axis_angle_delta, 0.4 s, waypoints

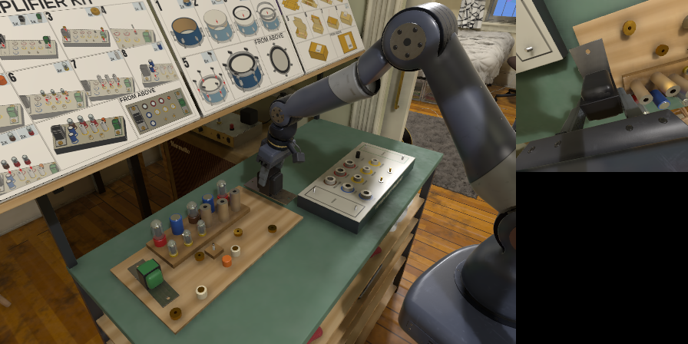R 630 145 118, 24 7 -97, -29 96 0, 56. Base. Camera -27 611 647, 71 -46 -54, -56 -83 -2

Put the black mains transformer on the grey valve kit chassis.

position: -11.1 -11.4 4.1; rotation: -0.04 0.07 -1.00 0.4; gripper: 4.4
base: 0.0 0.0 0.0
